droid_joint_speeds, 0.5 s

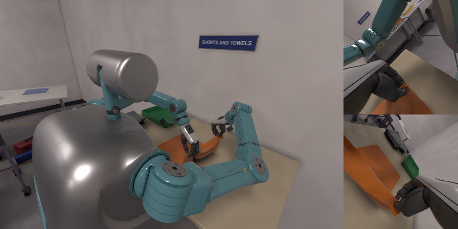R joints 80 19 -48 70 77 -79 -51, 629 -81 975, 24 -2 -97, 9 100 0, 0, tips 17 41 122, 23 57 125, 5 57 124. L joints 105 20 -93 109 98 -51 -6, 384 -64 972, 0 1 -100, 6 100 1, 2, tips 14 -40 123, 20 -57 125, 5 -57 125. Torso joints 253. Base. Camera -84 -409 1438, 65 63 -42, 71 -71 2

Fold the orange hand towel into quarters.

[0.00, 0.01, 0.01, 0.01, 0.01, 0.00, 0.00, 1.00, 0.000, 0.000, 0.000, 0.000, 0.000, 0.000, 0.000, 0.000, 0.000, 0.00, -0.02, 0.00, -0.01, -0.01, 0.00, 0.01, 1.00, 0.000, 0.000, 0.000, 0.000, 0.000, 0.000, 0.000, 0.000, 0.000, 0.000, 0.056, 0.180, 0.091]
